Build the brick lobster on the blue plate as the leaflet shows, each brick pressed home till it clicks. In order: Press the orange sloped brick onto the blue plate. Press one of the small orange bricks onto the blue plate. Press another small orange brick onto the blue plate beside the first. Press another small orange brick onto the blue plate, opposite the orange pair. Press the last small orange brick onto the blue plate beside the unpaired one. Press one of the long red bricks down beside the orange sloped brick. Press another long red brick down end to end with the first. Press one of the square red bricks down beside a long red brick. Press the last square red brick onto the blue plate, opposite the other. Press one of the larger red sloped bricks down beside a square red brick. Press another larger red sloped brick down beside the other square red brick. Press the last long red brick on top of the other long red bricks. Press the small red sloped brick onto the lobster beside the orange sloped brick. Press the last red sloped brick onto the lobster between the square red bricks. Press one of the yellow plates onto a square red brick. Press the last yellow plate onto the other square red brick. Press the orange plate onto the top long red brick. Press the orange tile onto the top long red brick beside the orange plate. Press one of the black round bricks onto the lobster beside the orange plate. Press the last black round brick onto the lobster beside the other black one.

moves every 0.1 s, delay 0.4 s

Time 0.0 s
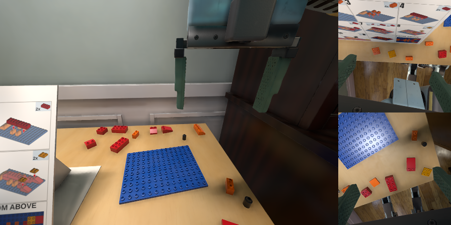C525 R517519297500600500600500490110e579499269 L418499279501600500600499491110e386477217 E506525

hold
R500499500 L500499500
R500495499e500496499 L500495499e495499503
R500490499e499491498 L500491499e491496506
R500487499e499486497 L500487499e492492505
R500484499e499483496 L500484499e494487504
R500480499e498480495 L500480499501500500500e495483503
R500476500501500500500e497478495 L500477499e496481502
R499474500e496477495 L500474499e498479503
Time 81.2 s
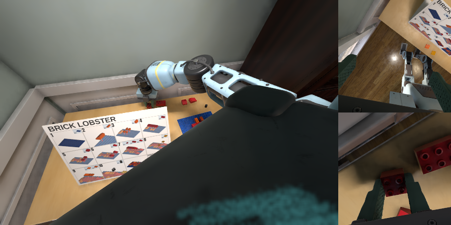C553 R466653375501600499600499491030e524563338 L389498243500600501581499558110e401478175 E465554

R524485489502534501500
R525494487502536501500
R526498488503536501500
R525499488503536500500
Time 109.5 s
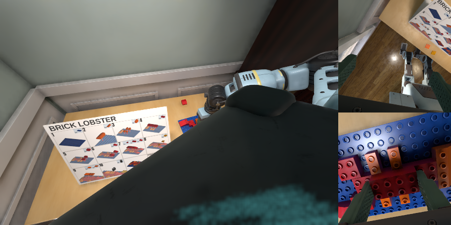C553 R547647339501600499595500532062e610550325 L389498243500600501581499558110e401478176 E465554

hold
R500501499499500500512
hold
hold
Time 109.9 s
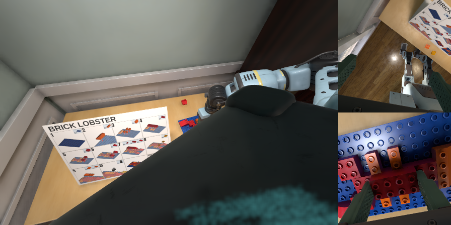C553 R547646338501600499595500531062e611550324 L389498243500600501581499558110e401478176 E465554

hold
hold
R500492500
R500480501500500500479
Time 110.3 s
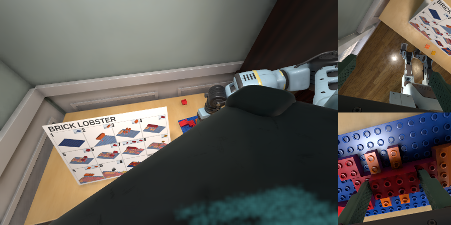C553 R547647338501600498595500531074e610550324 L389498243500600501581499558110e401478176 E465554

R497469508500501500500
R491464518
R482477533500501500500e485494515
R474499548
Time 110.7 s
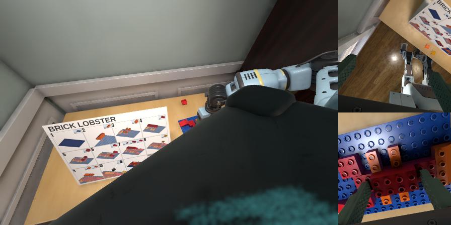C553 R547644338501600498595500531074e611550324 L389498243500600501581499558110e401478175 E465554

R470513556500501500500
R469518557500502500500
R470519556
R470518555501501500500
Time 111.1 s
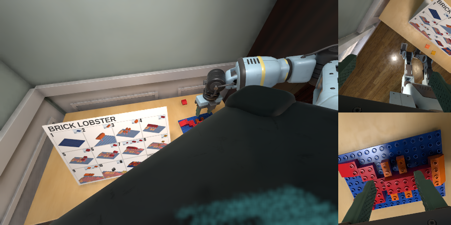C553 R542633348500600498595500530053e610547325 L389498243500600501581499558110e401478176 E465554

R476518543501501500500
R486518526
R494513512e484505504
R498506504
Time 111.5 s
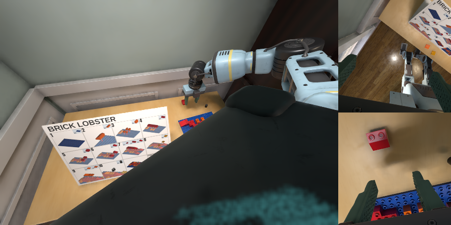C553 R529640373501600498596500528053e590549338 L389497243500600501581499558110e401478175 E465554

R500501501
hold
R501501500500500500492
R501505500
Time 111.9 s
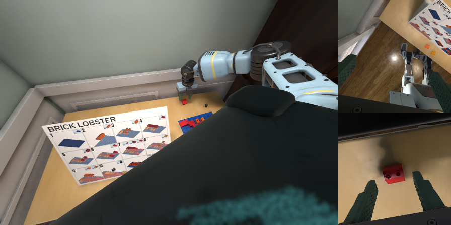C553 R523646383501600499596500528053e576554342 L389497243500600501581499558110e401478175 E465554

R501510500
R500513500500499500500
R500514500
R500510500
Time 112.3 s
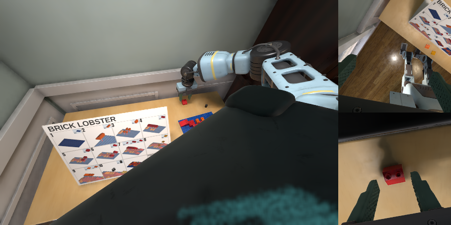C553 R523647383501600499596500528045e576554343 L389498243500600501581499558110e401478175 E465554

R500505500500500500460
R500501500500500500460
R500500500500500500462
hold
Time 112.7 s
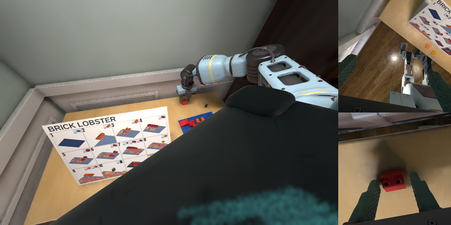C553 R523652383501600499596500529045e575557343 L389497243500600501581499558110e401478175 E465554

hold
R501493498501504500500
R503484496501509500500
R507482493501519500500
R510487490500531500500
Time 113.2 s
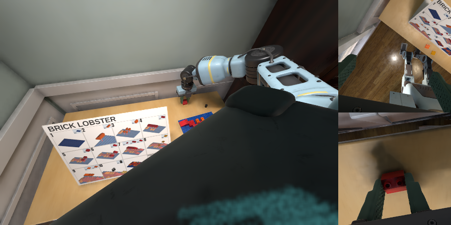C553 R523653383501600499596500529030e574557343 L389497243500600501581499558110e401478175 E465554

R511492488500538499500
R511495488501540499500
R511496488501540498500e512494496
R511496487500540498500e510494497
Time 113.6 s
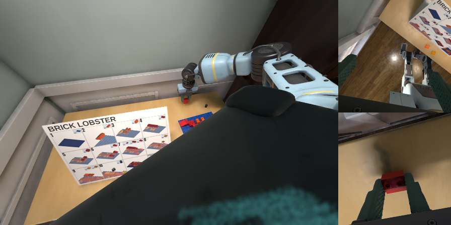C553 R525647382501600500599499513030e579554342 L389497243500600501581499558110e401478175 E465554

R510496488499540498500e510496496
R511497488499540499500e511498495
R511496488500540499500e511497495
R511498487499539498500
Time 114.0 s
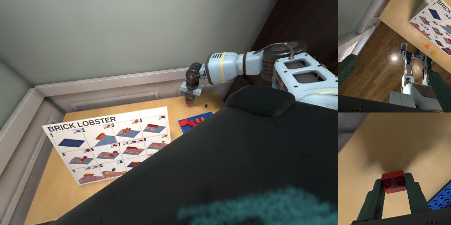C553 R530644376503600501586498450030e586551340 L389498243500600501581499558110e401478176 E465554

R510497487499539498500
R510496487499540498500
R511497487498540499500
R511497487498540499500
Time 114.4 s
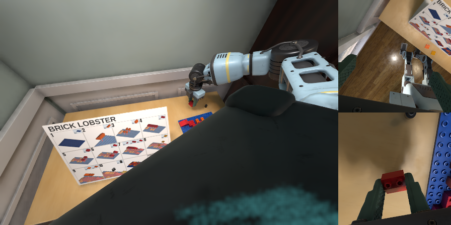C553 R534643371505600498549496413030e590551338 L389498243500600501581499558110e401478175 E465554

R509496487498539499500
R509496488498539499500
R510496488498540500500e515495491
R510497488498540500500
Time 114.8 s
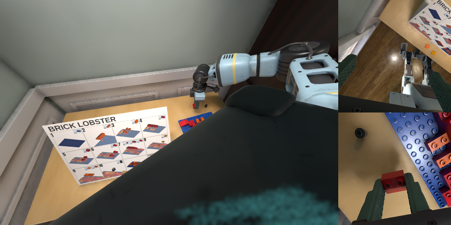C553 R539642366505600493492494401030e595551335 L389498243500600501581499558110e401478176 E465554

R509496488498539500500
R509496488498540501500
R509496488498540501500
R509497488497540501500
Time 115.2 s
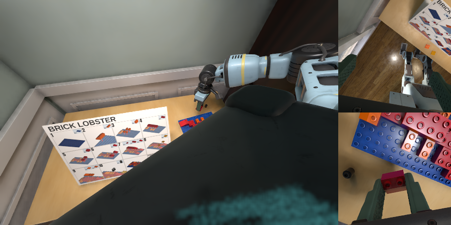C553 R543640360501599489437492423030e602549332 L389498243500600501581499558110e401478175 E465554

R508497489498539501500
R509496489498539502500
R510496489498540502500
R510497489499540502500
